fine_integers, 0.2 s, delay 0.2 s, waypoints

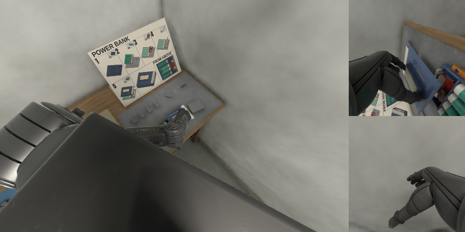R 493 -47 638, 57 77 -27, 78 -62 -13, 81, tips 13 -10 103, 18 89 104, 3 90 105, -11 90 102, -24 88 86. L 382 151 67, 31 57 -76, -88 47 -1, 39, tips 13 -4 105, 12 -74 106, 5 -38 53, -8 -34 48, -18 -34 44. Base. Head 28 63. Camera 107 30 666, 40 21 -89, 47 -88 0
49301,-4712,63810,-19383,-8235,-13781,8060,1254,-1038,10328,1775,8902,10426,331,8965,10527,-1055,8994,10217,-2365,8788,8574,38246,15119,6716,-12878,21412,4624,3940,1301,-403,10503,1245,-7449,10596,515,-3757,5295,-800,-3417,4825,-1791,-3370,4353,0,0,0,4868,10983

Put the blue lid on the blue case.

49466,-4715,63741,-19453,-8120,-13877,8060,1252,-1034,10329,1776,8898,10428,330,8961,10529,-1056,8989,10218,-2364,8784,8576,31144,18052,5077,-13814,20657,5236,2420,1430,-3013,10214,1450,-4797,10296,515,-3759,5285,-812,-3339,4904,-1764,-3374,4338,65,-3,-13,4768,10818
